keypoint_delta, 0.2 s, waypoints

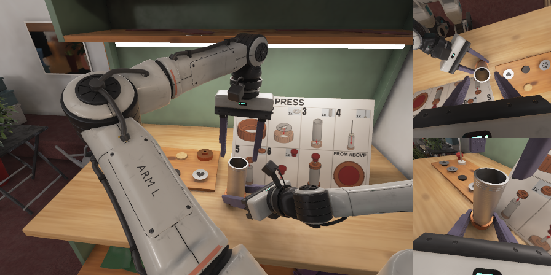R 85 471 452, -46 58 67, 83 0 56, 63. L 84 322 454, 0 100 0, -97 0 24, 73. Base. Camera 492, 0 51 86, 100 1 0

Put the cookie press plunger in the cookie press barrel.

R500500500508500505492500494 L498489501496499470500501536 B500500500
